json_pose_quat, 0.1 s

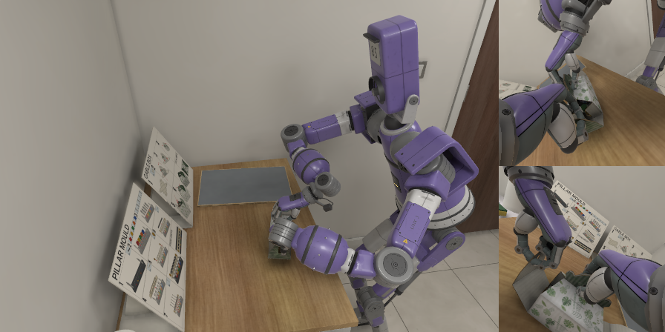R 468 37 99, 26 -3 -97, 96 -13 26, 0, tips 16 45 122, 21 58 125, 4 58 125, -13 57 122. L 488 142 81, 0 -6 -100, 10 99 -6, 0, tips 17 -38 106, 20 -51 107, 6 -44 64, -10 -42 57. Base. Camera 683 949 948, -10 -84 -54, -99 13 -3
{"right": {"position": [0.468, 0.037, 0.099], "rotation": [0.098, 0.746, 0.653, 0.087], "gripper": 0.000, "thumb": [0.016, 0.045, 0.122], "index": [0.021, 0.058, 0.125], "middle": [0.004, 0.058, 0.125], "ring": [-0.013, 0.057, 0.122]}, "left": {"position": [0.488, 0.142, 0.081], "rotation": [0.001, -0.051, -0.998, 0.028], "gripper": 0.000, "thumb": [0.017, -0.038, 0.106], "index": [0.020, -0.051, 0.107], "middle": [0.006, -0.044, 0.064], "ring": [-0.010, -0.042, 0.057]}, "base": [0.000, 0.000, 0.000]}

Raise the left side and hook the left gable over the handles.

{"right": {"position": [0.468, 0.037, 0.097], "rotation": [0.097, 0.746, 0.653, 0.086], "thumb": [0.017, 0.056, 0.117], "index": [0.020, 0.049, 0.122], "middle": [0.005, 0.053, 0.123], "ring": [-0.012, 0.054, 0.121]}, "left": {"position": [0.484, 0.124, 0.091], "rotation": [0.000, -0.051, -0.999, 0.009], "thumb": [0.020, -0.048, 0.100], "index": [0.021, -0.043, 0.102], "middle": [0.006, -0.044, 0.063], "ring": [-0.010, -0.042, 0.056]}}
